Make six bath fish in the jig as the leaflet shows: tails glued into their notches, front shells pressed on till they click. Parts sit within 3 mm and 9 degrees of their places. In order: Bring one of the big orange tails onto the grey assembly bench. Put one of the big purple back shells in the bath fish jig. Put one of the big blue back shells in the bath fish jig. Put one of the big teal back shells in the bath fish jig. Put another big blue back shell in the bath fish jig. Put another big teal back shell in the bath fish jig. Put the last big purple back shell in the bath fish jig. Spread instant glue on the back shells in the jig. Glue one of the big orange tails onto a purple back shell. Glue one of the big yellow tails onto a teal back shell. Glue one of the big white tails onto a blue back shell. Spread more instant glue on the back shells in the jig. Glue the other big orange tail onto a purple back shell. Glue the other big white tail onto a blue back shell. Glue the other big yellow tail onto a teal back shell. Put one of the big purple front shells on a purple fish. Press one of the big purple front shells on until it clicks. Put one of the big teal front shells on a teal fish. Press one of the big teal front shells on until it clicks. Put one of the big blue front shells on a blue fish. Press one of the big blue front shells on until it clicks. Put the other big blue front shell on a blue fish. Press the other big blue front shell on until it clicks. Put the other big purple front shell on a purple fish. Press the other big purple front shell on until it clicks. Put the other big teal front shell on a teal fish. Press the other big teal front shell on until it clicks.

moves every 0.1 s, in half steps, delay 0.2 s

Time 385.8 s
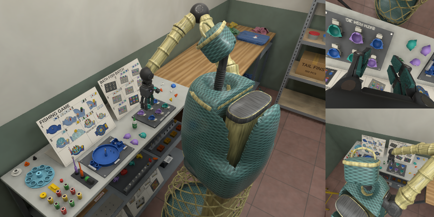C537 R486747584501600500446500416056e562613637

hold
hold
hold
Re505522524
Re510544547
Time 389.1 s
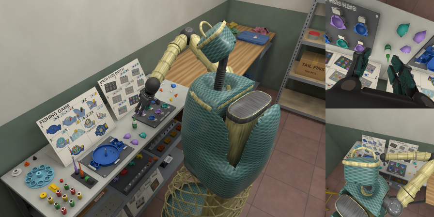C537 R478744567470593520446500416056e548657656

R493558485517498528500e435536459
R498550492512500519500e451536471
R501538496508500512500
R501524497504500507500
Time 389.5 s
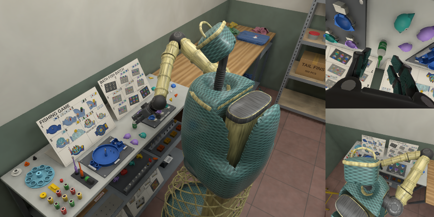C537 R474756560445576535446500416056e532661646

R500512500
hold
hold
hold
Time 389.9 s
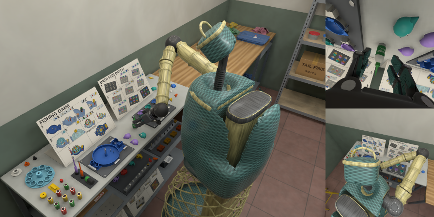C537 R474762560440571538446500416056e527666643

R491510505
R480520510
R475528514
R476528516
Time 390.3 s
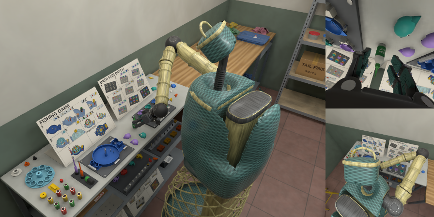C537 R473764560441571538446500416056e527666643

R479524515
R483518512
R488514508
R493508504
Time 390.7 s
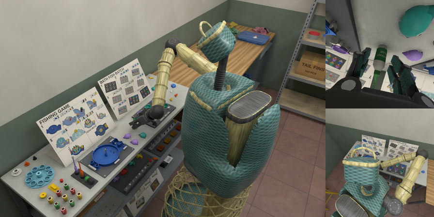C537 R468769563441571538446500416056e527670644

hold
hold
R499500498500500500460
R499500498500500500460
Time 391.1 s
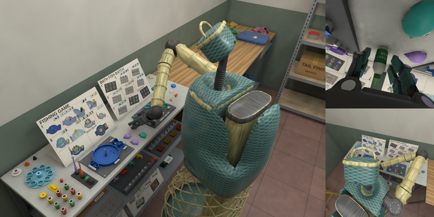C537 R466771565441571538446500416056e527671644

R500500500500500500460
R500500500500500500471
hold
hold
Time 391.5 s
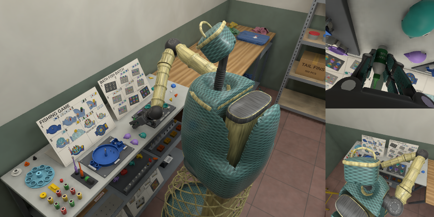C537 R466771565441571538446500416029e527671644

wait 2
R500488500
R502474499
R509462495496502493500
R518456490490506487500e523476514
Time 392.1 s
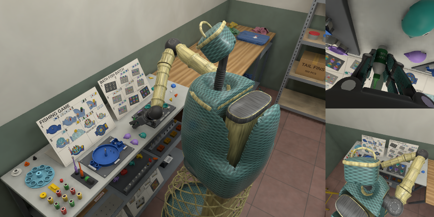C537 R466771565441571538446500416029e527670644

R526460488482512474500e529484520
R532472488474518464500e534490527
R533480492469524461500e534504529
R532488496468530464500e533520532
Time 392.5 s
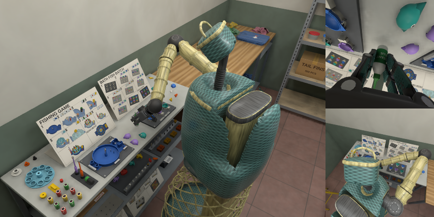C537 R470761563451580535442500418029e532665647

R530494501467536466500e534532535
R527496506465538469500e539540538
R524498511464540471500e547548542
R522500516463542476500e557556547
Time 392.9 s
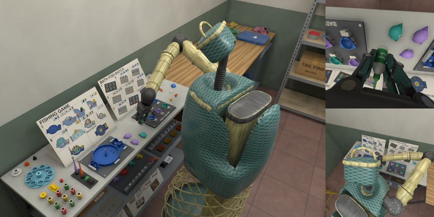C537 R477758562481596521426500433029e539668654

R519502519460544479500e568558550
R518502524459542481500e579560551
R517500526458540486500e589564550
R515500529457538488500e596572547
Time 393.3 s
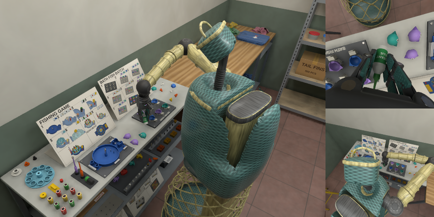C537 R482758565502600495408500460029e551679664

R514500531453534491500e604576543
R511500534452530494500e605580534
R509500537451524496500e607586527
R507500537449518499500e600586517
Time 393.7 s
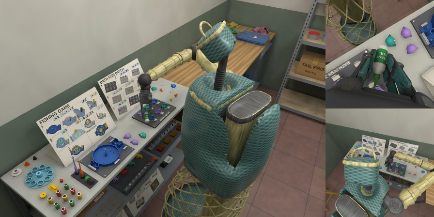C537 R485757571505592462401500487029e572694674

R503502537448512500500e586590507
R497502537446508500500e573594498
R492502536446504502500e556592491
R488504535446502502500e539594484
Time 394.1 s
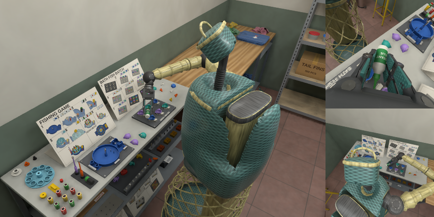C537 R487757579499571430400500502029e593713678

R479508534446502502500e520594477
R474510531448502501500e506590473
R474512525457500503500e496578472
R477514520465500502500
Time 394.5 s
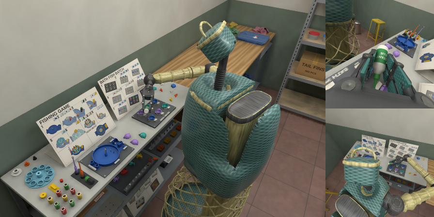C537 R484757587496538407400500504029e602732675

R481512512475500501500
R485510507485500500500
hold
hold
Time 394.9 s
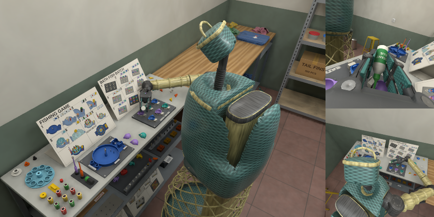C537 R479760592496511401400500504029e601746670

hold
hold
R496500472
R494500447e487514493
